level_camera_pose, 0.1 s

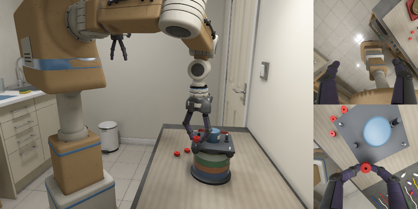R 134 287 629, 0 100 0, 70 0 -72, 19, tips 0 -18 146, 0 17 146. L -215 23 1125, 0 100 0, 65 0 -76, 126, tips 0 75 146, 0 -74 147. Base. Camera 467, 0 25 97, 100 2 0
R534572407500600500570500428019t500500500i500500500 L446506531500600500565500424126t500500500i500500500 B500500500

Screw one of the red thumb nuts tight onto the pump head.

R534572407500600500570500428004t500508497i500488496
